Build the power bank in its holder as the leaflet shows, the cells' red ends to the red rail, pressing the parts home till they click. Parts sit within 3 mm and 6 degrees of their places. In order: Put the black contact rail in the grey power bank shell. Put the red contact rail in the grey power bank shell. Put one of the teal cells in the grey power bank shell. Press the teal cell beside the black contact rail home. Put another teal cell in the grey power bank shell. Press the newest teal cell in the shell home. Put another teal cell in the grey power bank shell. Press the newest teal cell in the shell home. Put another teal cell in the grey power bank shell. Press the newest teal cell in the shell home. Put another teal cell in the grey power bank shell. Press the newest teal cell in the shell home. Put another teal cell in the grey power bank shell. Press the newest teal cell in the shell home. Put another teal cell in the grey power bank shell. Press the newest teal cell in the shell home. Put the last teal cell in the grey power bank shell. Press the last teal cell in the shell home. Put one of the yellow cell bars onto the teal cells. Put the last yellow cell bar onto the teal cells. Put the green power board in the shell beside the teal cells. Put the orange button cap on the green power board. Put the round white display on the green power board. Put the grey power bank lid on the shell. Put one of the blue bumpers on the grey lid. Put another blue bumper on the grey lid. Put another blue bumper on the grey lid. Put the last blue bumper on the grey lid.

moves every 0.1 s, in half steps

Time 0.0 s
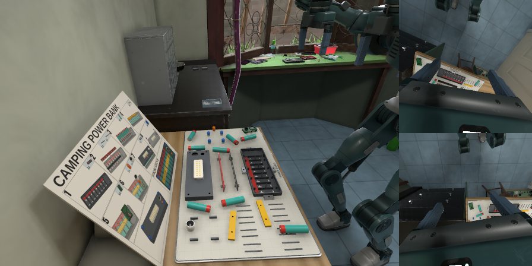C531 R603545462499600500521500402110e622503534 L613544389501600500522500402110e658499330

hold
B503501499
B509505497
B518510494
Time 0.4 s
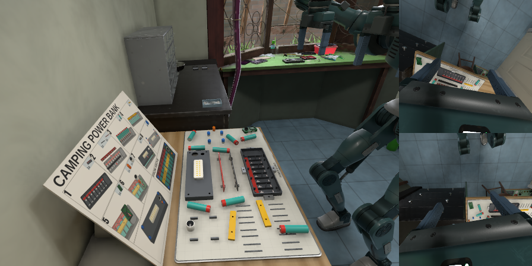C531 R601545462499600500521500402110e621503533 L611544388501600500522500402110e656499329

B528515490
B537519487
B545522484
B550525483
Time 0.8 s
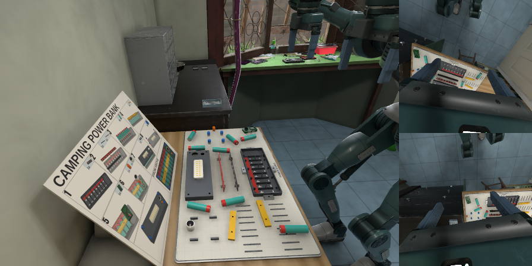C531 R587545454499600500516500401110e612503525 L594544380501600500517500402110e639499320

B555528481
B559530480
B560530479
B561530479
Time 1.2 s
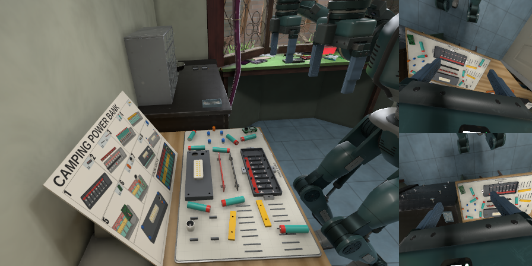C531 R566545443499600500510500401110e595503513 L568544369501600500511500401110e610499307

B559529479
B556528480
B551526482
B546523484
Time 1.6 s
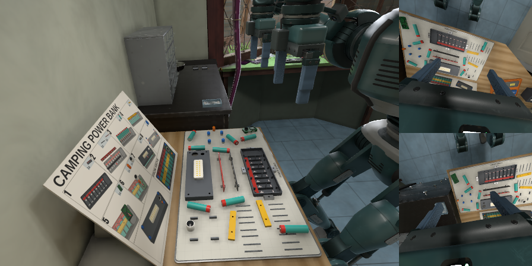C531 R545545434499600500505501400110e578503503 L543545360501600500506500400110e581499296

B539520486
B531516489
B522512492
B514507495
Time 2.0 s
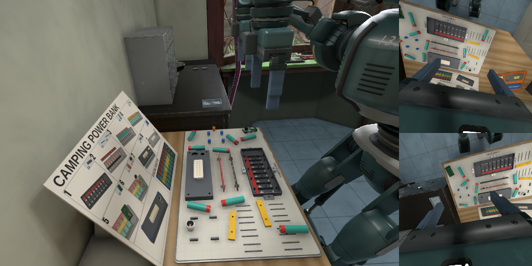C531 R535545431499600501502501400110e568503497 L531545357501600500503500400110e564499290

hold
hold
hold
hold
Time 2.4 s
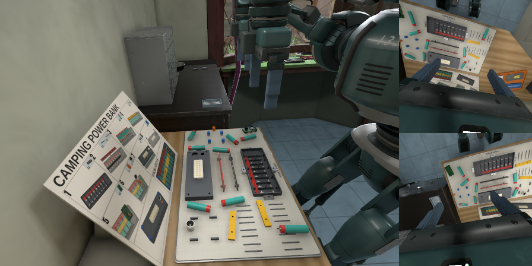C531 R535545431499600500501500400110e568503496 L530544357501600500502500400110e562499289

hold
R503514516500506500500 L498514510500486500460
R507530541500512500500 L495532522500468500460
R510556575500522500500 L489558543500440500460
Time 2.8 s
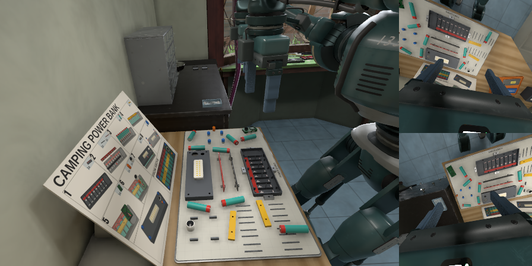C531 R535549436499600501495500400110e570506500 L529549360501600500519500402094e561500291

R514576602500530500500 L484580560500418500460
R517590615500534500500 L483594568500404500460e466506559
R517596610500532500500 L483598571500398500460e465508568
R513598582500526500500 L483600571502396499460e463516572
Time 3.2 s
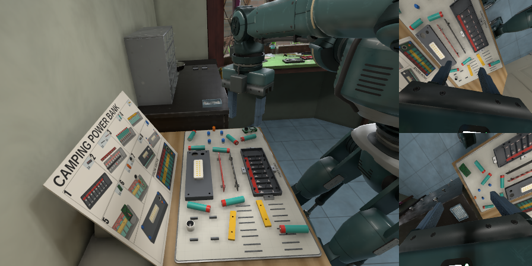C531 R538569460499600500472500404110e586521515 L526569374501600499579498439058e553501303

R509596552500516500500 L482600569503398500460e465522575
R505592525502508499500 L483602561501408502462
R504584507 L486602550500426500500
R500562500 L490600532500454500500
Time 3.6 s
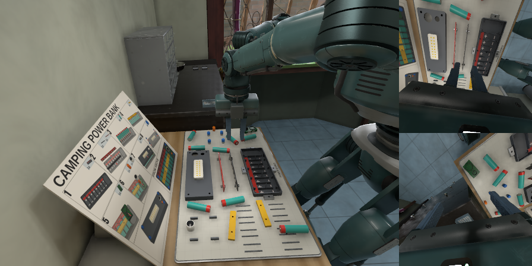C531 R539588464500600501466501406110e592528518 L522592386502600499600498495022e546508319

R500540500 L494600515501478502500
R500518500 L498596504
Re499494498 L500590500501498502500
L498568501
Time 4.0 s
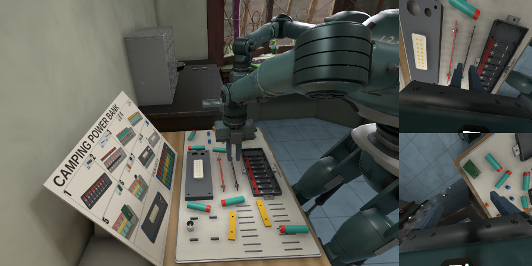C531 R539592465500600501466501406110e591529518 L522610387501600500600499501015e542519324

L498542501
L500518500
L500506500
L500500500
hold
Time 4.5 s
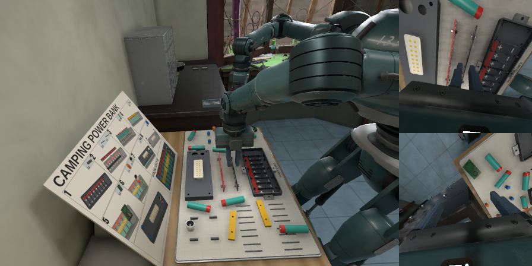C531 R539592465500600501466501406110e591528518 L522615387501600500600499501015e542523325

hold
hold
L502508499
L503516497
L503516497
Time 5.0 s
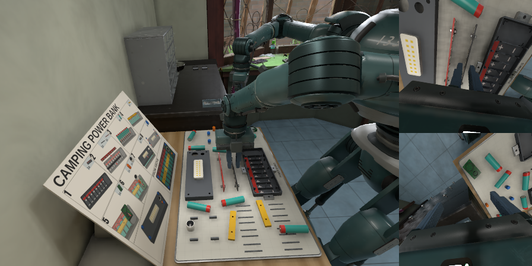C531 R539592465500600501466501406110e591529518 L523617387501600500600499501015e542523325

L500512500
hold
hold
L500500500500500500485
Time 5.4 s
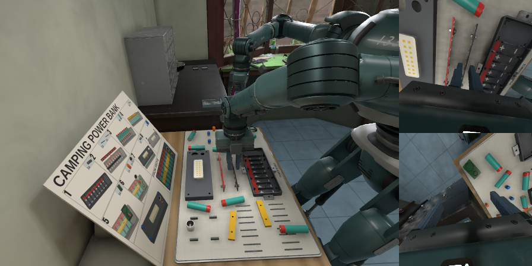C531 R539592465500600501466501406110e591529518 L523619387501600500600499501015e541524325

hold
hold
hold
hold
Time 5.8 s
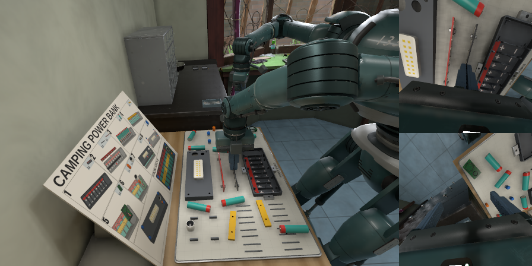C531 R539592465500600501466501406110e591529518 L523619387501600500600499501001e541524325

hold
hold
hold
L499482498
L502464499e505472493
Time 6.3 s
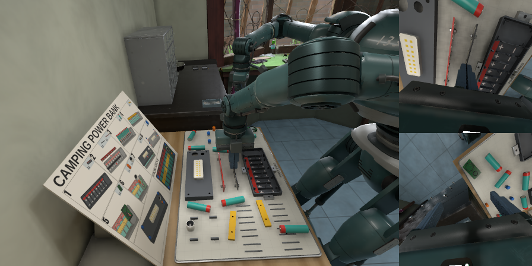C531 R539592465500600501466501406110e591529518 L522616387501600500600499501001e542524325

L513460497e506464492
L532466495500500503500
L562478491
L590490486501500504500
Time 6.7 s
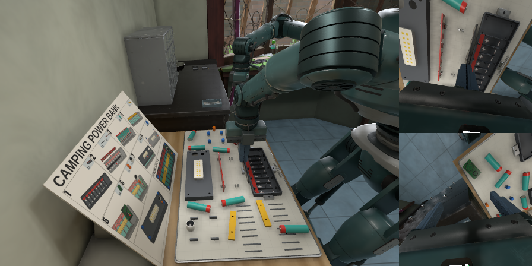C531 R539592465500600501466501406110e591528518 L532610385499600500600501501001e543516323

L601498485499500506500
L598500484
L576506489500500503500
L549512494
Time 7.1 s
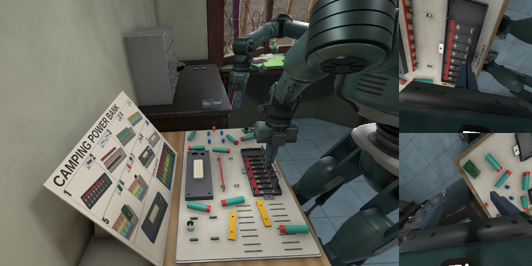C531 R539592465500600501466501406110e591528518 L550610383495600500600505501001e545510323

L523520497
L507524499e496510511
hold
L500504500
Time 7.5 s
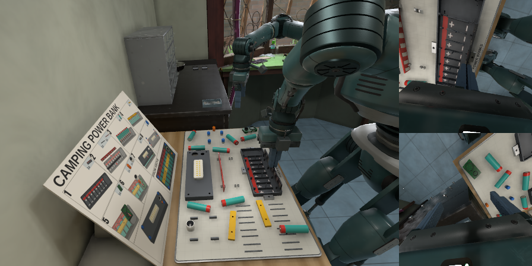C531 R539592465500600501466501406110e591528518 L553614382496600500600504501001e544511325

hold
hold
L499508498
L499514498
L498518501
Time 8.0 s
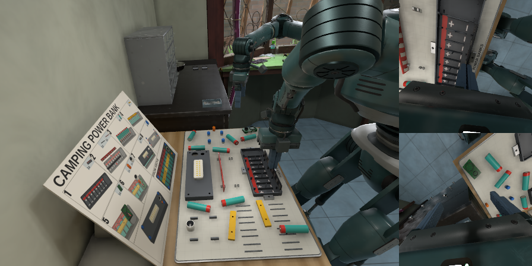C531 R539592465500600501466501406110e591528518 L552615382496600500600504501001e544512325

L500518500
L500512500
hold
hold
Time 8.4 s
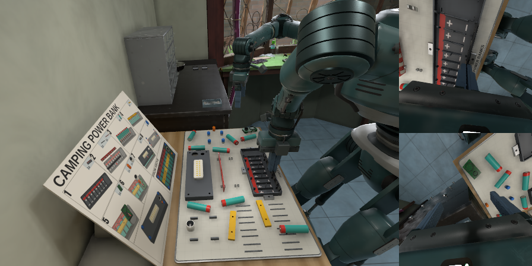C531 R539592465500600501466501406110e591528518 L553618382496600500600504501001e543514326

L498500501501500502510
L500500500501500502508
hold
L499500498
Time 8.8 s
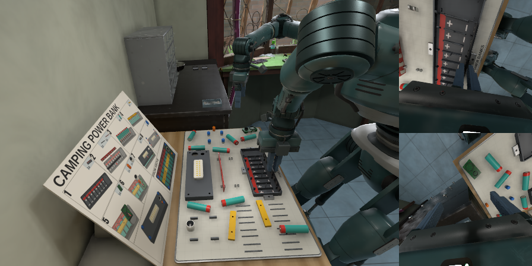C531 R539592465500600501466501406110e591528518 L553618382495600500600505501009e543514326

L499494498
L500482500
L488478502
L468486505499502498500
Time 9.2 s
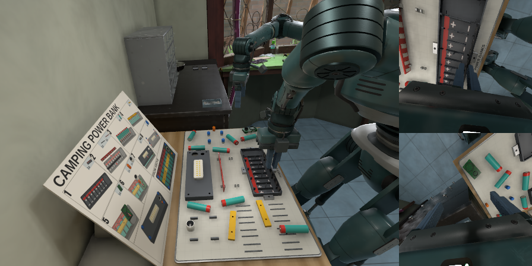C531 R539592465500600501466501406110e591528518 L551615382495600500600505501009e544512324

L438494509499502496507
L406498512499500496500
L386500513499498496500
L379500513502500496500
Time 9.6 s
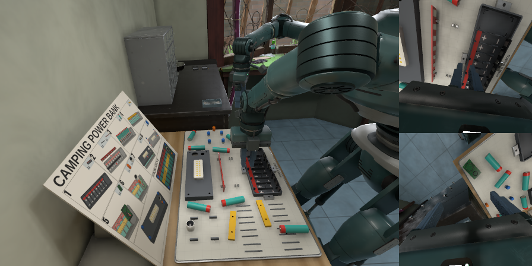C531 R539592465500600501466501406110e591528518 L533614384498600499600502501016e543517323

L391500515502500496500
L411500511500500497500
L439500508
L470504504
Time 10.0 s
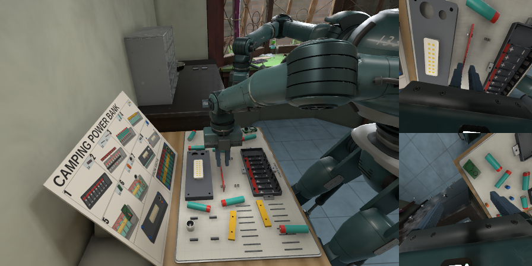C531 R539592465500600501466501406110e591528518 L513614387501600500600499501016e541524326

L488506502
hold
hold
hold
L502508499e499498506
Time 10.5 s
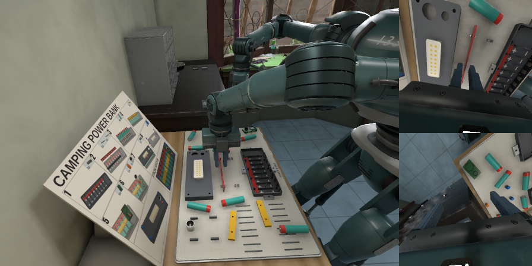C531 R539592465500600501466501406110e591528518 L512615387500600500600500501016e541525327

L502516499
L500516500
L500514500
hold
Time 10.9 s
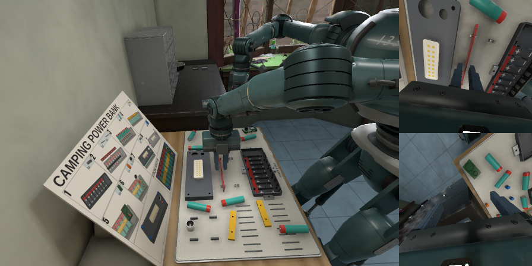C531 R539592465500600501466501406110e591528518 L512618387500600500600500501016e541526327

hold
L500500500500500500484
hold
hold
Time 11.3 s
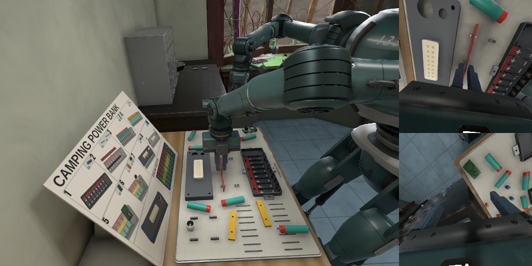C531 R539592465500600501466501406110e591528518 L512619387500600500600500501006e541526327

hold
hold
hold
L500482500
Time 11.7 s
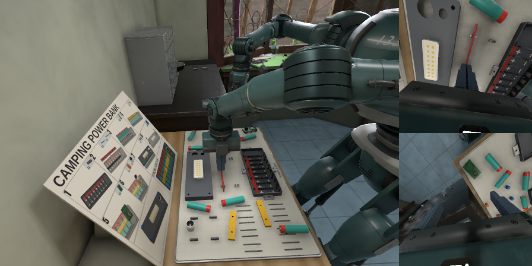C531 R539592465500600501466501406110e591528518 L512618387500600500600500501001e541526327

L504466499
L520458496499500498500
L539464491499500496500
L568478486501500494500
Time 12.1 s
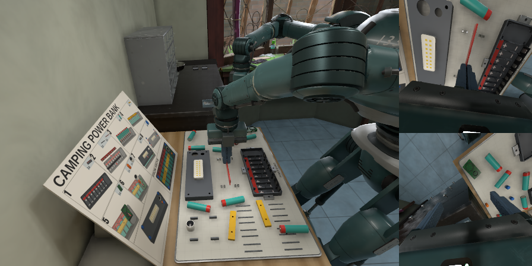C531 R539592465500600501466501406110e591528518 L518610385502600500600498501001e542521324

L591492482502500493500
L583504481501500494500
L557510487501500494500e504488489
L529518494
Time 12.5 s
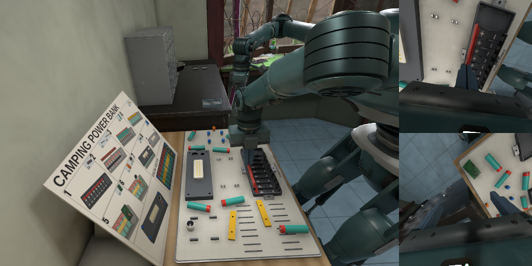C531 R539592465500600501466501406110e591528518 L534611382506600501600494501001e543516319

L509524498
hold
L500506500
hold
hold
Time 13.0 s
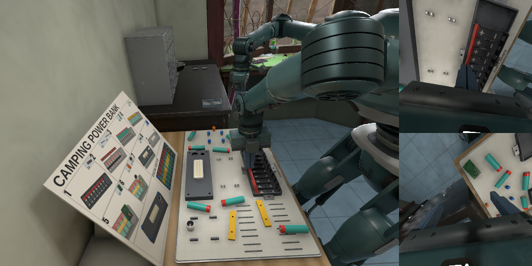C531 R539592465500600501466501406110e591528518 L534614382506600501600494501001e543518320

L498508501
L498514501499500498500
L499518498
L500518500
